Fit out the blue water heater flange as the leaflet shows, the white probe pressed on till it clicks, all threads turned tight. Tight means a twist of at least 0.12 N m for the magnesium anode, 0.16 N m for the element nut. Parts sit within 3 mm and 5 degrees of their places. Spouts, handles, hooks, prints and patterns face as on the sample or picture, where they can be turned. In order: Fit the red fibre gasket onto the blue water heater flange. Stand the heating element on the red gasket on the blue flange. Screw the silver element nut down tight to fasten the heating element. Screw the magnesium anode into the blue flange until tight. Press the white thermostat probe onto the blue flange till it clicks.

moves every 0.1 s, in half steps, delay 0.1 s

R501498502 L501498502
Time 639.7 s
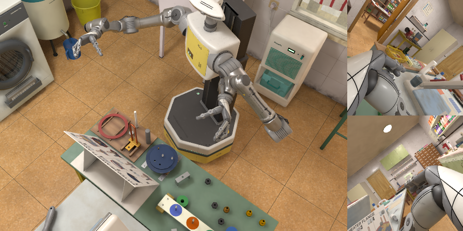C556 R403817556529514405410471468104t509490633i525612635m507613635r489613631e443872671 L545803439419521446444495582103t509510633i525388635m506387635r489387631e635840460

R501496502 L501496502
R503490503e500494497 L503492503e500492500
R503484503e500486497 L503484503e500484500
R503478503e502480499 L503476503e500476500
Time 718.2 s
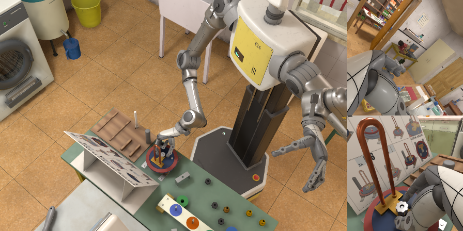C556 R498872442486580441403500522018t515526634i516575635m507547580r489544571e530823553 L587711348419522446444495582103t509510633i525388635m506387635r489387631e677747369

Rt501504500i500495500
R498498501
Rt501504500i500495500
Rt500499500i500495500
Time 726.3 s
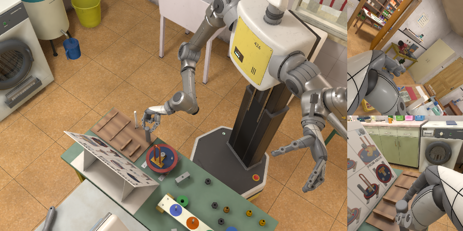C556 R479853468469581449415500553009t516532634i517568635m507547576r489543568e531823565 L587710348419522446444495582103t509510633i525388635m506387635r489387631e677747369

Rt501514496m500500497r500500497
Rt501514496m500500497r500501497
Rt501514496m500500497r500501497
R501496502t501514496m500500497r500501497
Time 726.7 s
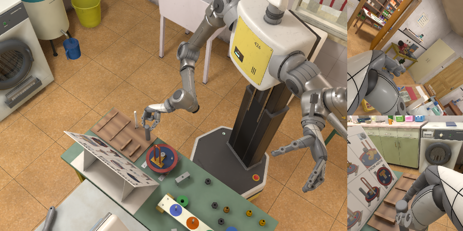C556 R479850468469581449415500553009t516532634i517568635m507547572r489544564e530823565 L587711348419522446444495582103t509510633i525388635m506387635r489387631e677747369

R506490501500496500500t501514496m500500497
R516478496498488500500t501514496m500501497r500501498
R525472492498478500500t501514496
R532472487500466500500t501514496r500502499
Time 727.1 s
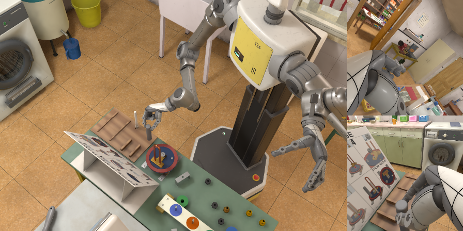C556 R481848466472580447412501547009t516532634i517568635m507548569r489545561e529822566 L587711348419522446444495582103t509510633i525388635m506387635r489387631e677747369

R539476483500456502500t501514496e466480535
R545478478500446502500t501514496e455470540
R546478474500442500500t500514496e451464539
R544480472498440500500t500514496e447460532
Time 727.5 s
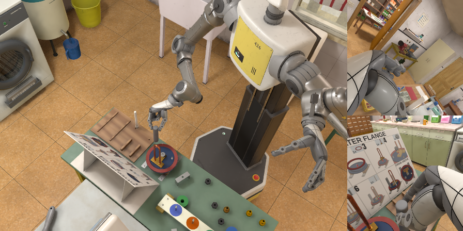C556 R490843462491581442401499515010t516532634i517568635m507548568r489547560e523818573 L587710348419522446444495582103t509510633i525388635m506387635r489387631e677747369

R545484470498440500500t500514496e442458525
R544486466500440500500t500514496e438454515
R542490463500440500500t500514496e435450502
R539496458499440498500t500514496e433450489
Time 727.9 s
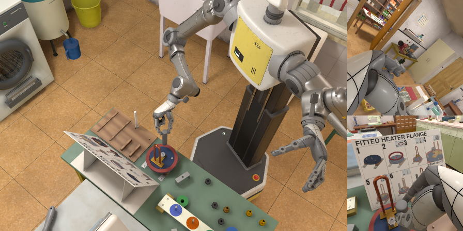C556 R501840454516581443404499472010t516532634i517568635m507548568r489547560e512810578 L587710348419522446444495582103t509510633i525388635m506387635r489387631e677747369

R534502455499446498500t500514496e436454474
R525508451498454500500t500514496e444460459
R516514452498468500500t500513496
R503516462500484500500t500513496
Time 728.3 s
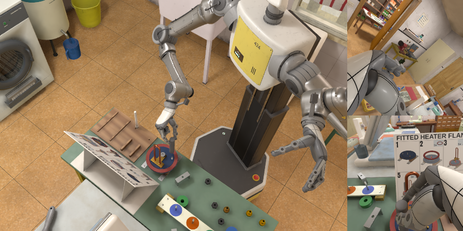C556 R508842444535581452420499440010t516532634i517568635m507548568r489547560e500801573 L587710348419522446444495582103t509510633i525388635m506387635r489387631e677747369

R498512477500494500500t500514496
R498506491t500514496
Rt500514496
Rt500514496
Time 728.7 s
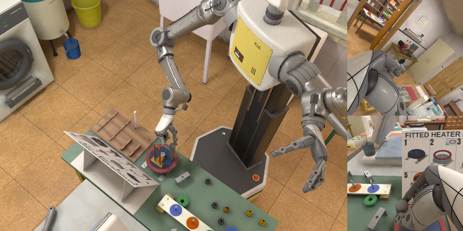C556 R508845439538581454423500436010t516532634i517568635m507548568r489547560e497800567 L587711348419522446444495582103t509510633i525388635m506387635r489387631e677747369

Rt500514496
Rt500514496
R501502502t500514496
R501504504t500514496
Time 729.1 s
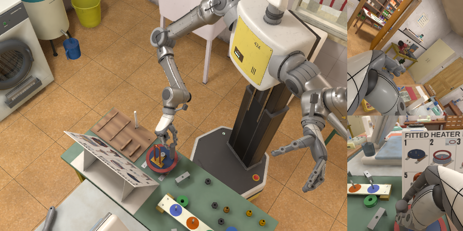C556 R508845439538580454423499436010t516532634i517568635m507548568r489547560e497800567 L587711348419522446444495582103t509510633i525388635m506387635r489387631e677747369

R501504504t500514496
R501504504t500514496
R501506504t500514496
R500506502t500514496
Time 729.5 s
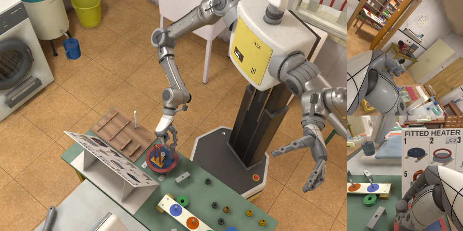C556 R508846439538580454423499436010t516532634i517568635m507548568r489547560e498801567 L587711348419522446444495582103t509510633i525388635m506387635r489387631e677747369

R500506502t500513496
Rt500513496
R501500504t500514496
Rt500514496
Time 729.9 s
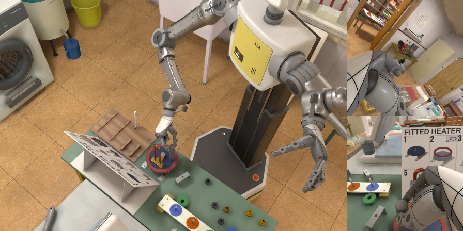C556 R508848439538580454423499436010t516532634i517568635m507548568r489547560e499802567 L587711348419522446444495582103t509510633i525388635m506387635r489387631e677747369

Rt500514496
Rt500513496
R501500502t500513496
R501506504t500514496
R503506505498508501500t500514496
R503502505498524501500t500514496
R505500505500538500500t500513496e559552494
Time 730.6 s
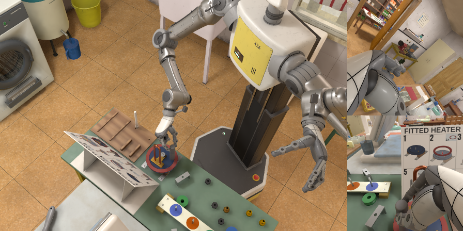C556 R508849439536580453422499438010t516532634i517568635m507548568r489547560e501804567 L587711348419522446444495582103t509510633i525388635m506387635r489387631e677747369

R507500506500546500500t500514496
R507500506500552500500t500513496
R507500506500554500500t499513496e589558465
R507500504500554500500t499513496e583548457
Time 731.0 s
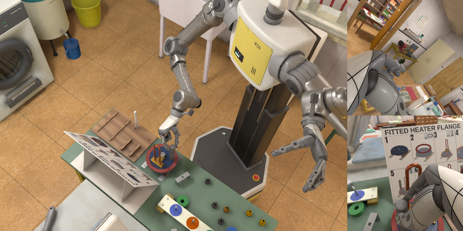C556 R509849440520580444406499465010t516532634i517568635m507548568r489547560e516816565 L587711348419522446444495582103t509510633i525388635m506387635r489387631e677747369

R507500504500550500500t500514496e576540453
R505500503500544502500t500514496e565530454
R505500503500536502500t500514496
R503500503500526500500t500514496
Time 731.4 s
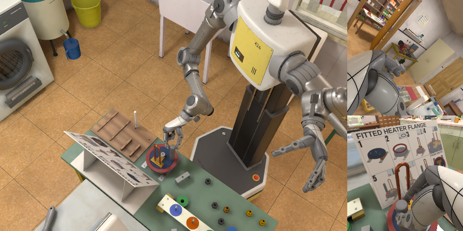C556 R509849440499580440400499500010t516532634i517568635m507548568r489547560e532824557 L587711348419522446443495582103t509510633i525388635m506387635r489387631e677747369

Rt500514496
Rt500513496
Rt500514496
Rt500514496
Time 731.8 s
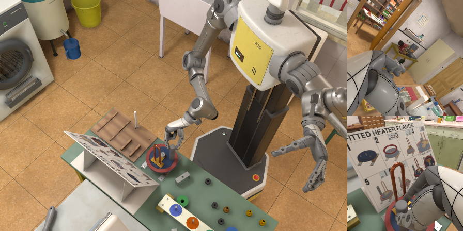C556 R509849440493580441401499511010t516532634i517568635m507548568r489547560e537826553 L587711348419522446444495582103t509510633i525388635m506387635r489387631e677747369

R503500503t500507498i501493498
R506502500t500501500i500501500
R516502508t500499500
R531502526
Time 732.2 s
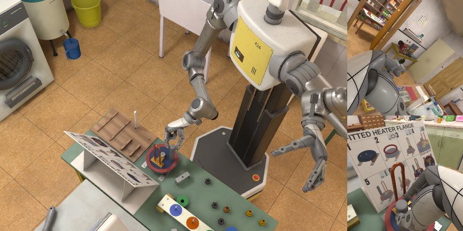C556 R509849440492580441401499511010t516532634i517569636m507548568r489547560e537826553 L587711348419522446444495582103t509510633i525388635m506387635r489387631e677747369

R513500532t500498500i500498499e503502528
R469500525499500498500t499498500e474492522
R454498503t499497500i500501499m500500501r500499501
R479498476i500503500m500500504r500498505
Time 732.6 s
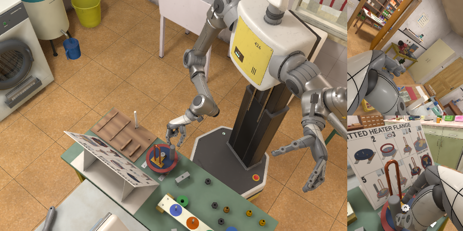C556 R509849444493580440401499511012t515531634i517570635m507548568r489547560e537826558 L587710348419521446444495582103t509510633i525388635m506387635r489387631e677747369

R496498458i500503500m500499506r500499506
R488498450m500500506r500499506
R498498458t501506500m500499505r500499504e494496457
R537498476t501508499m500500502e516502471
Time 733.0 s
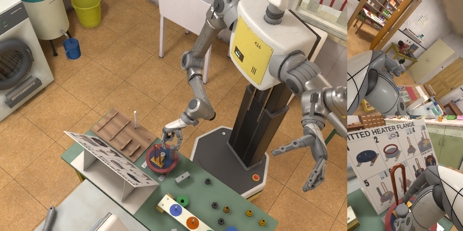C556 R506850437494580440401500511022t514522634i517573635m507547574r489545566e535825551 L587710349419522446444495582103t509510633i525388635m506387635r489387631e677747369

R549500504t501504500m500500502e526508496
R525498533t500501500m499500502r500500502e513506524
R508500549t500499500m499500503
R514498551
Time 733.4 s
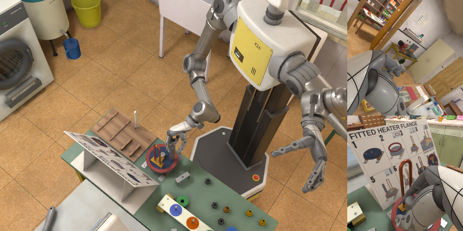C556 R512850436493580440401500511016t515529634i517575635m507547577r489544569e538826550 L587711348419522446444495582103t509510633i525388635m506387635r489387631e677747369

R501498544m500500501
R464500528i500493499
R452500502m500500501e467490500
R478498474i499499500r500499501e478494472
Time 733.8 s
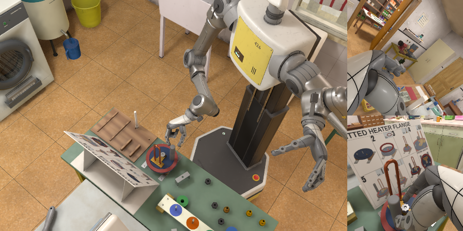C556 R509850445493580440401500511016t515528634i517574635m507547578r489544570e537826558 L587710349419521446444495582103t509510633i525388635m506387635r489387631e677747369

R496498458
R489498452m500500501
R500498461t501506500
R536500478t501508499
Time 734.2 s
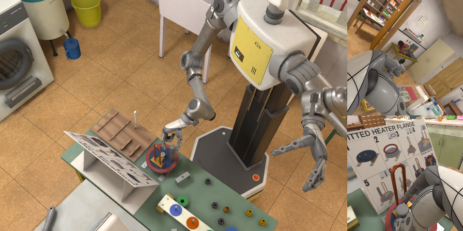C556 R506850437494580440401500511022t514522634i516573635m507547579r489543571e534825551 L587710348419522446444495582103t509510633i525388635m506387635r489387631e677747369

R549500504t501504500e524508496
R525500531t500501500e507504522
R509502548t500499500m500500501e502502540
R514500551e510502544
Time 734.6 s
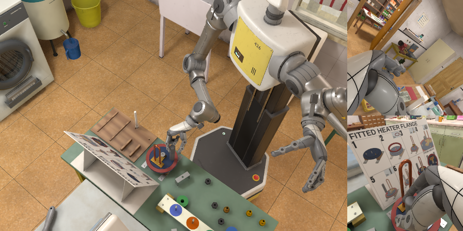C556 R512850436493580440401500511016t515529634i516575636m507547580r489543571e537826550 L587711348419522446444495582103t509510633i525388635m506387635r489387631e677747369

R503500544500500500500t500499500e503500538
R464498528i501494499e479492526
R454500503e471490501
R478500474i500499500
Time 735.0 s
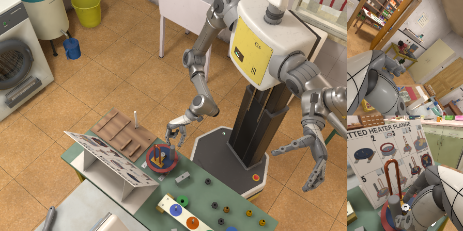C556 R509850444493580440401500511017t515528634i516574635m507547580r489543571e536826558 L587710349419521446444495582103t509510633i525388635m506387635r489387631e677747369

R496498458
R489496454i499500500
R500498461t501506499
R536500478t501508499e517504471
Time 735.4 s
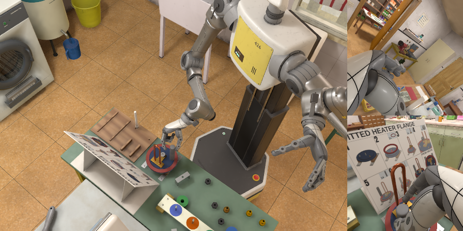C556 R506850437494580440401500511022t514522635i516573635m507547580r489543571e534825551 L587710348419522446444495582103t509510633i525388635m506387635r489387631e677747369

R549500504
R525500531t500501500
R509502548t500499500
R514500551i500499500
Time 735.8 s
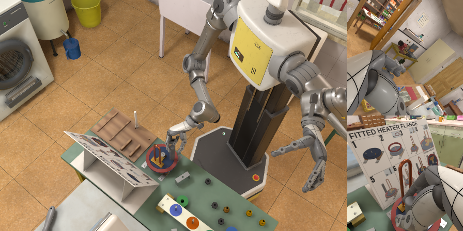C556 R512850436493580441401500511016t515529634i516575636m507547580r489543571e537826550 L587711348419522446444495582103t509510633i525388635m506387635r489387631e677747369

R503500544i501495499e499500537
R464500528i501494499e473490526
R452498502e468490502
R478498474i499500500e486496472
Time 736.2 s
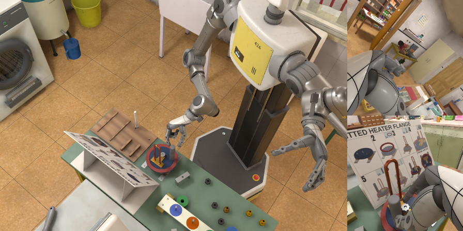C556 R509850444493580440401500511016t515528634i517574635m507547580r489543571e536826558 L587710349419521446444495582103t509510633i525388635m506387635r489387631e677747369

R498498458e497500454
R489498452e492496451
R500500461t501506500e498498458
R536500478t501508499e521506472
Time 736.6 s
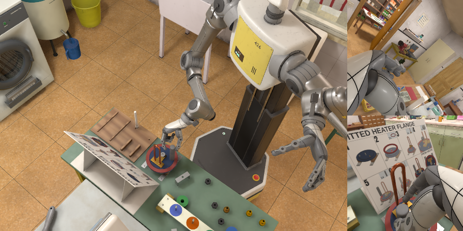C556 R506850437493580440401500511022t514522635i516574635m507547580r489543571e534825551 L587710348419522446444495582103t509510633i525388635m506387635r489387631e677747369

R549498504t501504500e528510495
R528500530t500501500m500499501e515506522
R511502546t500499500e506504541
R514500551i500499500e509504546
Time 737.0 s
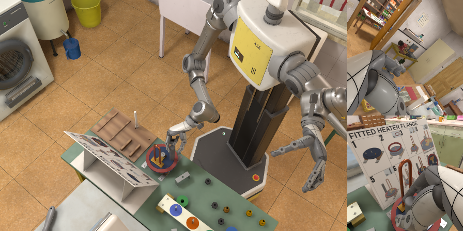C556 R511850436493580441401500511016t515529634i516575636m507547580r489543571e537826550 L587711348419522446444495582103t509510633i525388635m506387635r489387631e677747369

R503500544i500495499e503500538
R464500530i501493499e479492526
R451500504i500497500e471490501
R478500474i500499500e486496472
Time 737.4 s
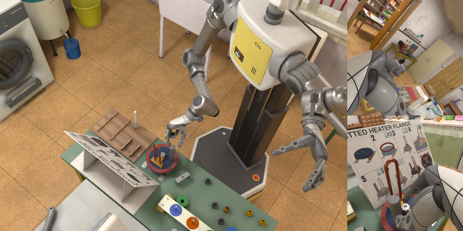C556 R509850445493580440401500511016t515528634i516574635m507547580r489543571e536826558 L587710349419521446444495582103t509510633i525388635m506387635r489387631e677747369

R497498456i500501500e497500454
R489498452e492498451
R500498461t501506500e498498458
R536500478t501508499e521506472
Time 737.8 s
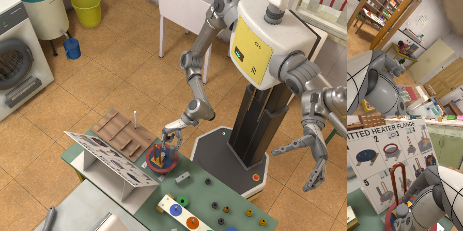C556 R506850437493580440401500511023t514522635i517574635m507547580r489543571e533825551 L587710348419522446444495582103t509510633i525388635m506387635r489387631e677747369

R547498502e526508494
R520500528t500501500
R493502535t500499500
R485500527
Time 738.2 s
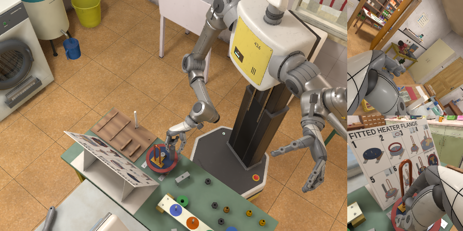C556 R511850436493580441401500511015t515529634i517574635m507547580r489543571e536826550 L587710348419522446444495582103t509510633i525388635m506387635r489387631e677747369

R490500514
hold
R501498502
hold
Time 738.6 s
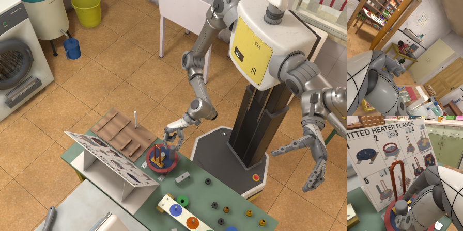C556 R509851440493580440401500511017t515528634i517574635m507547580r489543571e536826553 L587711348419522446444495582103t509510633i525388635m506387635r489387631e677747369

hold
R506498501
R510498502
R522498518
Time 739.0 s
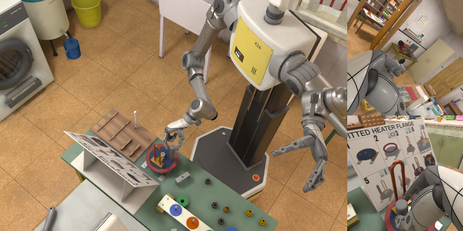C556 R509850439493580440401500511017t515528634i517574635m507547580r489543571e536826553 L587710348419522446444495582103t509510633i525388635m506387635r489387631e677747369

R527498533e509504529
R490498532
R452498517i500497500
R462500488
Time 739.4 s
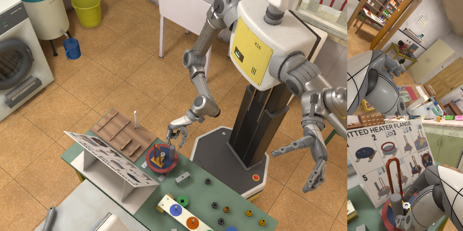C556 R511850444493580440401500511017t515528634i517575635m507547580r489543571e537826558 L587711348419522446444495582103t509510633i525388635m506387635r489387631e677747369

R491500463e489496462
R495498453
R487498453
R517498467t501508500
